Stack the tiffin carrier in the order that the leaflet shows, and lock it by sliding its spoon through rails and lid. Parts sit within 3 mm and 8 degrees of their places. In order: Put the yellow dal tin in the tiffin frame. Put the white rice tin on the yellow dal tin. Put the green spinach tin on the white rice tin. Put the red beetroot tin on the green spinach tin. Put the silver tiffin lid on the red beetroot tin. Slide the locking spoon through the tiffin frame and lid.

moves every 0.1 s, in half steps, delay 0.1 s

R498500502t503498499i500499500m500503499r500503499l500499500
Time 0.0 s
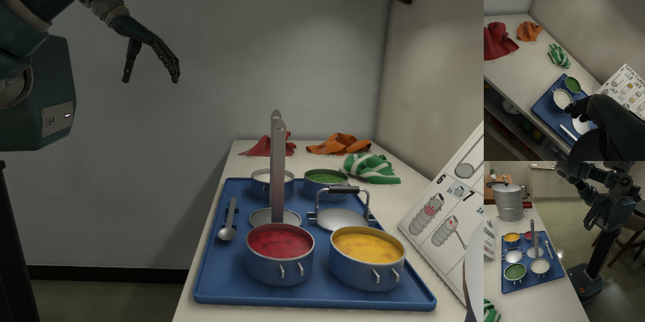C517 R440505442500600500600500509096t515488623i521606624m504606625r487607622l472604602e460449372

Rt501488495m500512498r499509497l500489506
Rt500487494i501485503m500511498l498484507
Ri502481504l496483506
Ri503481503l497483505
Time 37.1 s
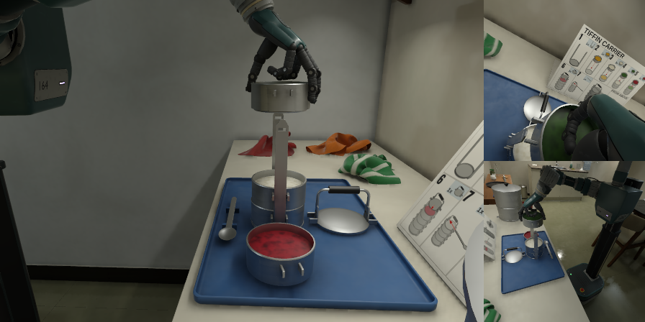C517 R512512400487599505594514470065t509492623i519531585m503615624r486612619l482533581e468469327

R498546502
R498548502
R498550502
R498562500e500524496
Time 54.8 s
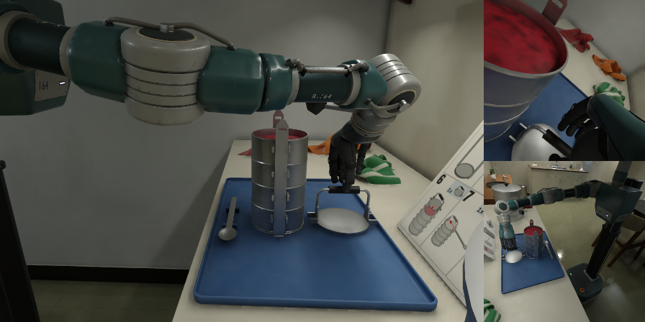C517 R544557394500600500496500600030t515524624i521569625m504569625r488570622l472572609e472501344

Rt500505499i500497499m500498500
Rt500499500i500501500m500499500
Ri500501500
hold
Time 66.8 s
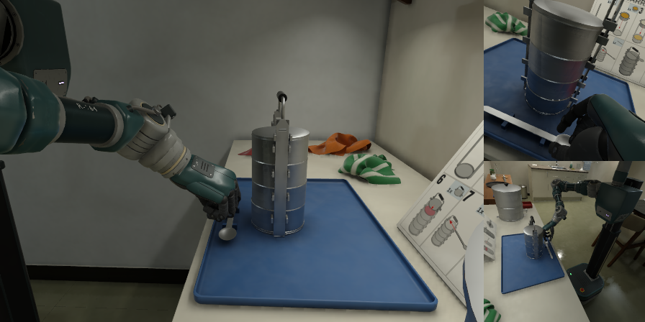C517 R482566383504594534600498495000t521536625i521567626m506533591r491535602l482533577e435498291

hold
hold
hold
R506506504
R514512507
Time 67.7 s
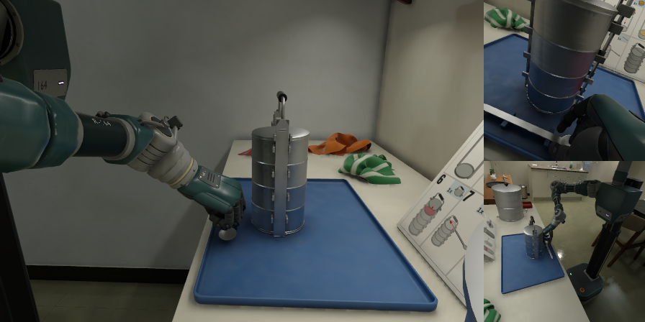C517 R485571384504594534600498495000t521536625i521567626m506533591r491535602l482533577e437500293

R498512500
R498504502
hold
hold
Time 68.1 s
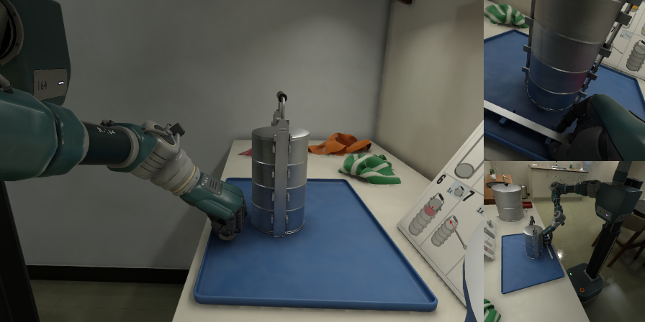C517 R485574384504594533600498495000t521536625i521567626m506533591r491535602l482533577e437502294

hold
Ri500494500
Ri500495500
Ri500495500
Ri500495500
Ri500495500
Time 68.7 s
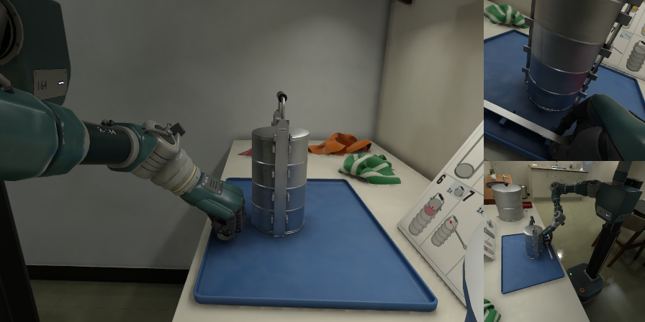C517 R485573384504594533600498495000t521536625i521562626m506533591r491535602l482533577e438502294

Ri500495500
Ri500495499
Rt501502499i499494499
Rt501503498i499493499
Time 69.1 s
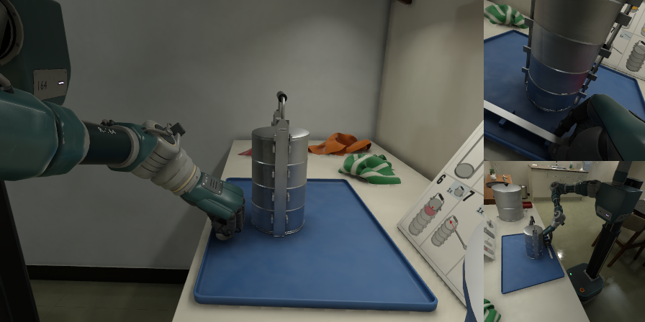C517 R486573384504594533600498495000t521534625i522559627m506533591r491535602l482533577e438502294

Rt501504498
Rt502506498
hold
hold
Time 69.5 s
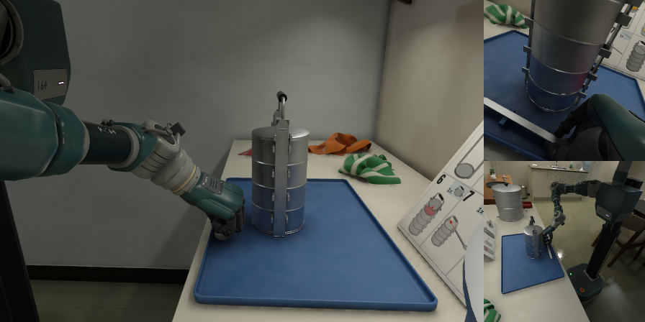C517 R485573384504594533600498495000t523534624i521557627m506533591r491535602l482533577e438502294

hold
hold
R498502502
hold
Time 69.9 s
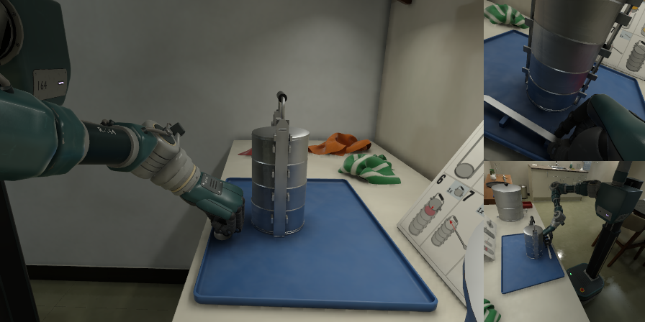C517 R485573384504594533600498495000t523534624i521557627m506533591r491535602l482533577e438502294

hold
hold
R498496502
R498492502
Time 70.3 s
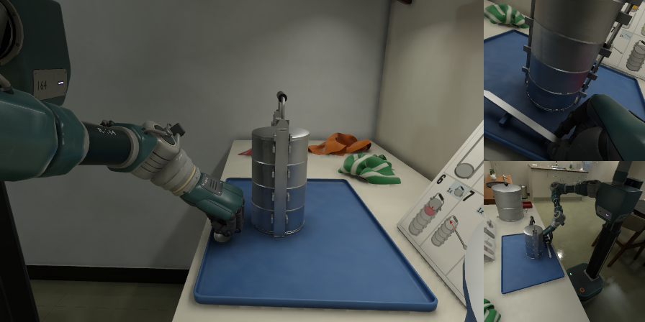C517 R485573384504594533600498495000t523534624i521557627m506533591r491535602l482533577e438502294

R498486502
R498480502e502484498
R498478502
R498480502
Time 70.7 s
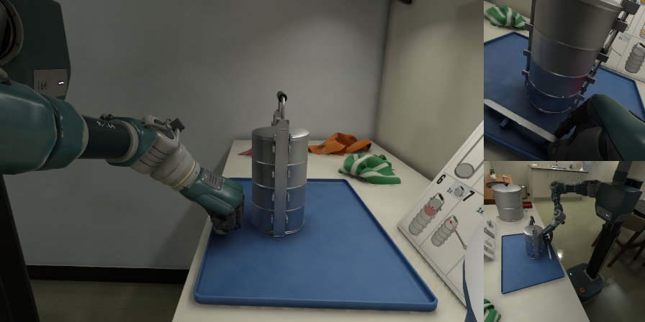C517 R485571384504594533600498495000t523534624i521557627m506533591r491535602l482533577e438500294

R498486502
hold
hold
hold
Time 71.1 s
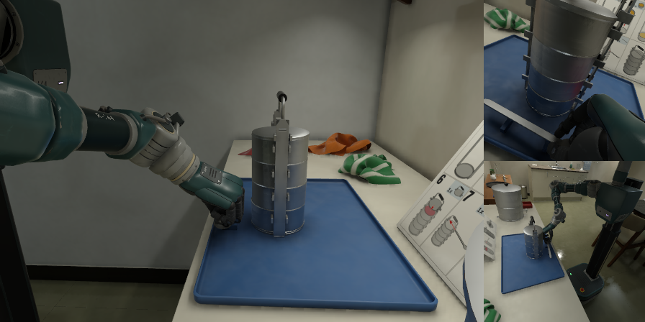C517 R485569384504594533600498495000t523534624i521557627m506533591r491535602l482533577e438499293

R500488496
R499478486502498498500
R502468464502496496500
R503468442502496496500
R508462423504494494500
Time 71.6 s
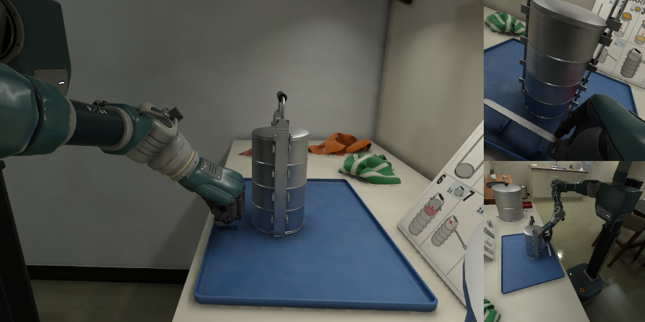C517 R486565381504594534600497496000t523534624i521557627m506533591r491535602l482533577e434496290

R507460415504494494500
R509458413504494492500
R509456415504494492500
R509456415504494492500
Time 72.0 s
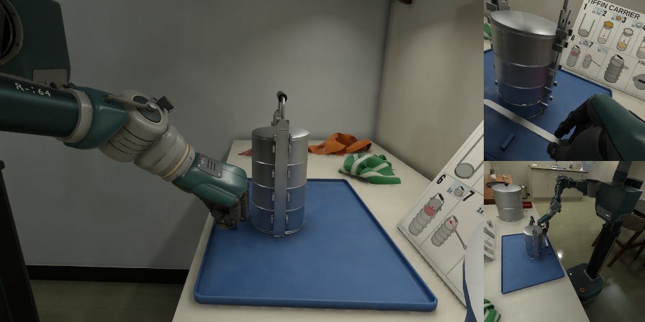C517 R488558365507593536600493500000t523534624i521557627m506533591r491535602l482533577e417488282

R509454415504494494500
R514448425504494494500
R522440435504494494500
R530434454
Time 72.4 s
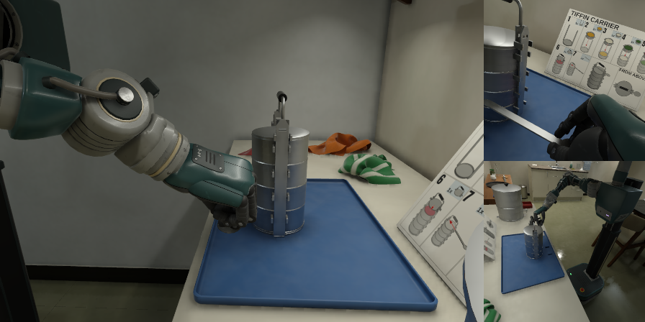C517 R491549348510592539599488504000t523534624i521557627m506533591r491535602l482533577e401483278

R532430470502498498500
R535426486
R536428492
R540434496
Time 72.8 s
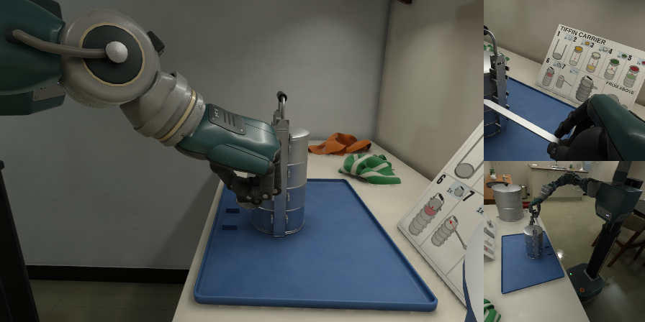C517 R498535341511591541599486505000t523534624i521557627m506533591r491535602l482533577e399481278

R544446500
R540466502
R532484506
R518496505
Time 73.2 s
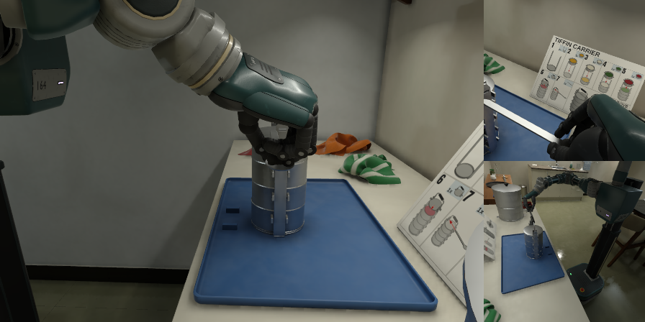C517 R507525340510591540599486505000t523534624i521557627m506533591r491535602l482533577e405482279

hold
hold
hold
R496498502
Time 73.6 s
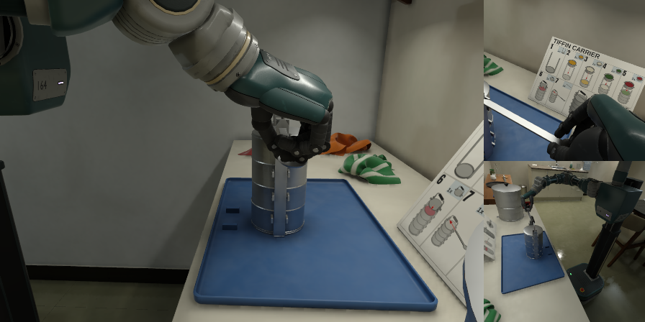C517 R509524340511591540599486505000t523534624i521557627m506533591r491535602l482533577e408482279

hold
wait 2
R496496504498500500500
R498496506494502500500
R499496510
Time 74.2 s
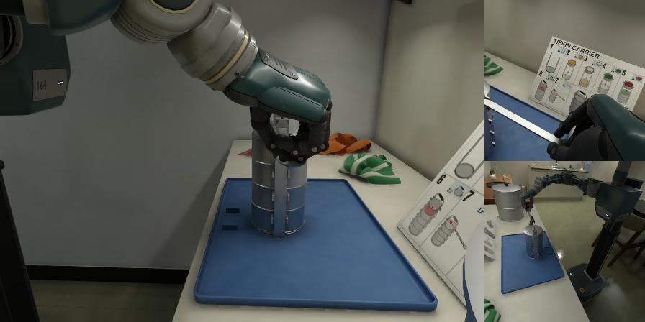C517 R509524340511591539599486505000t523534624i521557627m506533591r491535602l482533577e407482279

R499498512
R499498510498500500500
hold
hold
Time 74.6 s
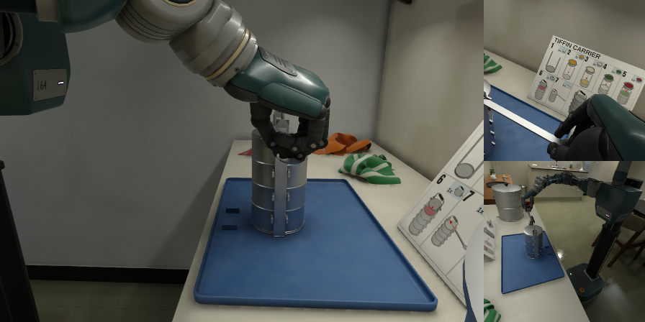C517 R509524342511592537599487505000t523534624i521557627m506533591r491535602l482533577e409482279

hold
R498498504
R500500506
R501500510
R499500514
R499498520
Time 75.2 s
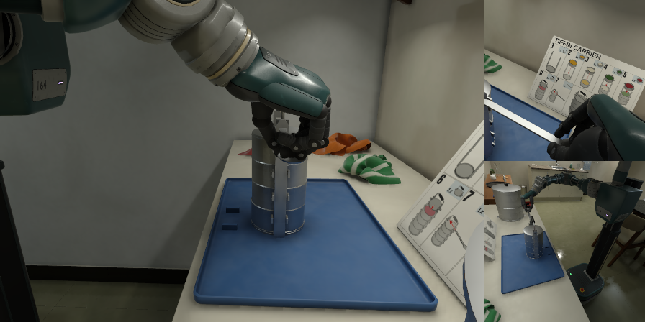C517 R510524342511592537599487505000t523534624i521557627m506533591r491535602l482533577e410482280

R499498522
R499498524
R497498522
R497498516
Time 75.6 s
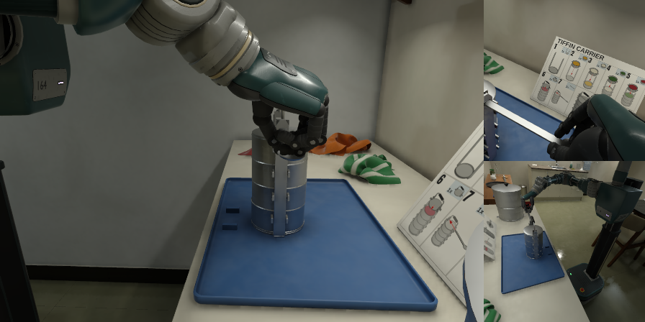C517 R510524347511592537599487505000t523534624i521557627m506533591r491535602l482533577e413483280

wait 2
R498498502
hold
R498498508
R499498518
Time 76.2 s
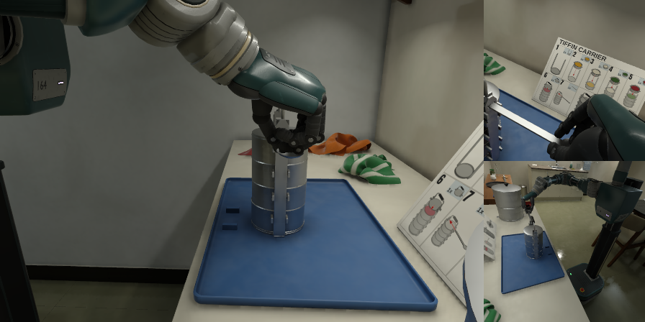C517 R510524348511592537599487505000t523534624i521557627m506533591r491535602l482533577e413483280

R500500534502500502500
R501500548e530496506
R501500558e537496510
R501498564e541496514
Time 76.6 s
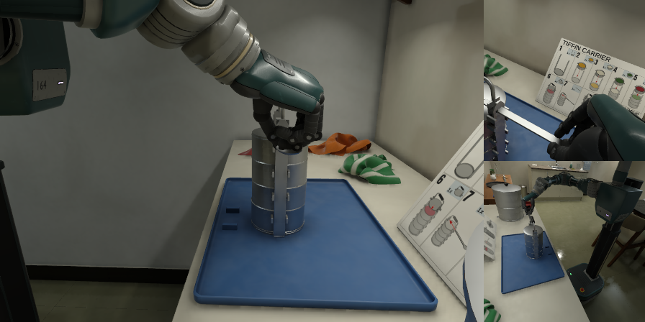C517 R510524353510592538599488505000t523534624i521557627m506533591r491535602l482533577e417483281

R499502562
R499500556
R501500546
R500498536
